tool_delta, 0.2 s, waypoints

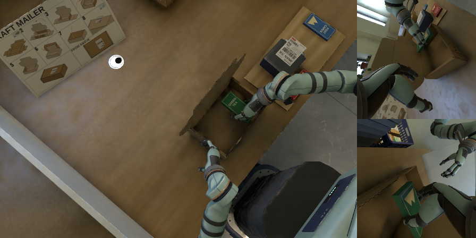R 228 1313 323, -33 91 26, -63 -1 -78, 49, tips 13 8 104, 17 69 105, 3 69 105. L 87 1245 144, -41 90 13, -20 5 -98, 66, tips 12 -1 105, 18 -79 105, 3 -79 105. Base. Camera 1422, 0 98 21, 100 0 0

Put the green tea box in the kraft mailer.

R501531515500499500485t502531493i500481497m501489498 L500500500500500500501t500500500i500500500m500500500 B501501500
